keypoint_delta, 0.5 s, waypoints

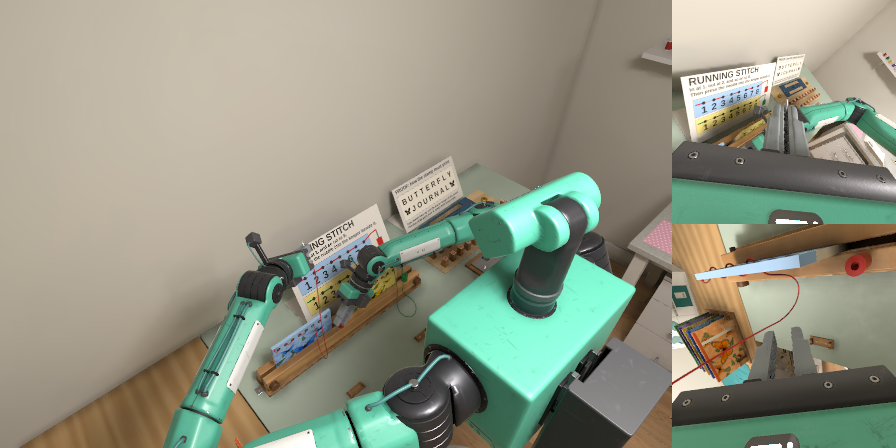R -39 1102 811, -47 79 -40, 61 61 50, 18. L -112 766 772, 35 35 87, 88 -44 -18, 3. Base. Camera 1279, -3 66 75, 100 5 0

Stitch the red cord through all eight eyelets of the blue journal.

R500500500 L499648536502574451515577436 B500500500
